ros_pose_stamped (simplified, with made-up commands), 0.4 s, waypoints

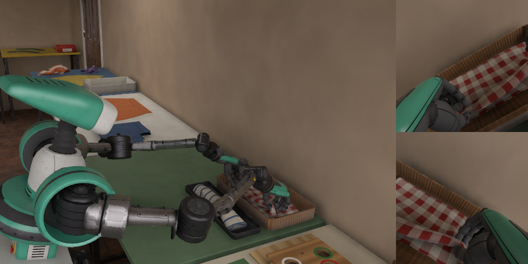R 781 -103 41, 12 19 -97, 99 1 12, 9, tips 15 34 124, 21 57 125, 4 59 125, -13 60 122, -29 62 110. L 752 102 42, 12 -19 -97, -99 1 -12, 8, tips 16 -36 124, 21 -60 126, 4 -58 125, -13 -63 122, -29 -64 110. Base. Camera -62 -1105 768, 44 83 -33, 89 -46 3
right_pose: {position: {x: 0.7809, y: -0.1030, z: 0.0412}, orientation: {x: -0.694, y: -0.711, z: -0.112, w: 0.025}}
right_gripper: {position: 0.0089}
right_thumb: {thumb_x: 0.0151, thumb_y: 0.0342, thumb_z: 0.1235}
right_index: {index_x: 0.0209, index_y: 0.0574, index_z: 0.1251}
right_middle: {middle_x: 0.0039, middle_y: 0.0589, middle_z: 0.1248}
right_ring: {ring_x: -0.0126, ring_y: 0.0601, ring_z: 0.1223}
right_little: {little_x: -0.0285, little_y: 0.0616, little_z: 0.1098}
left_pose: {position: {x: 0.7524, y: 0.1022, z: 0.0419}, orientation: {x: 0.696, y: -0.710, z: 0.109, w: 0.025}}
left_gripper: {position: 0.0084}
left_thumb: {thumb_x: 0.0159, thumb_y: -0.0360, thumb_z: 0.1241}
left_index: {index_x: 0.0214, index_y: -0.0602, index_z: 0.1258}
left_middle: {middle_x: 0.0042, middle_y: -0.0585, middle_z: 0.1251}
left_ring: {ring_x: -0.0130, ring_y: -0.0625, ring_z: 0.1224}
left_little: {little_x: -0.0287, little_y: -0.0635, little_z: 0.1100}
base: {forward: 0.0000, left: 0.0000, turn_left: 0.000}

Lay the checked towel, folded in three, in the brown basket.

right_pose: {position: {x: 0.7764, y: -0.1029, z: 0.0421}, orientation: {x: -0.694, y: -0.711, z: -0.112, w: 0.025}}
right_gripper: {position: 0.0235}
right_thumb: {thumb_x: 0.0146, thumb_y: 0.0275, thumb_z: 0.1239}
right_index: {index_x: 0.0207, index_y: 0.0659, index_z: 0.1252}
right_middle: {middle_x: 0.0039, middle_y: 0.0663, middle_z: 0.1251}
right_ring: {ring_x: -0.0126, ring_y: 0.0658, ring_z: 0.1220}
right_little: {little_x: -0.0273, little_y: 0.0682, little_z: 0.1096}
left_pose: {position: {x: 0.7532, y: 0.1015, z: 0.0450}, orientation: {x: 0.695, y: -0.710, z: 0.110, w: 0.025}}
left_gripper: {position: 0.0233}
left_thumb: {thumb_x: 0.0146, thumb_y: -0.0278, thumb_z: 0.1243}
left_index: {index_x: 0.0210, index_y: -0.0654, index_z: 0.1251}
left_middle: {middle_x: 0.0043, middle_y: -0.0657, middle_z: 0.1254}
left_ring: {ring_x: -0.0126, ring_y: -0.0653, ring_z: 0.1217}
left_little: {little_x: -0.0278, little_y: -0.0676, little_z: 0.1090}
